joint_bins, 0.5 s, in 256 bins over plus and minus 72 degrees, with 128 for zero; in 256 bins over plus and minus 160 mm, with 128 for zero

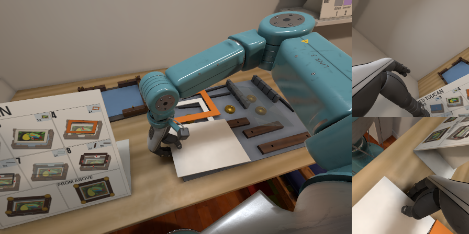R joints 109 34 -106 122 88 -76 12, 381 -140 48, -14 -57 -81, 20 79 -59, 12, tips 16 34 125, 24 62 125, 6 60 126. L joints 22 139 51 116 117 -72 59, 387 190 483, 31 0 -95, -95 0 -31, 96, tips 15 12 123, 21 -106 124, 4 -106 125. Torso joints 209. Base. Head -28 49. Camera 179 -36 459, 58 -31 -75, -47 -88 0

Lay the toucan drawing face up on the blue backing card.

132 126 131 127 135 122 128 0 129 140 124 127 122 126 127 122 125 128 128 128 128 128 128 128 255 128 128 128 128 128 128 128 128 128 128 128 128 128 128 128
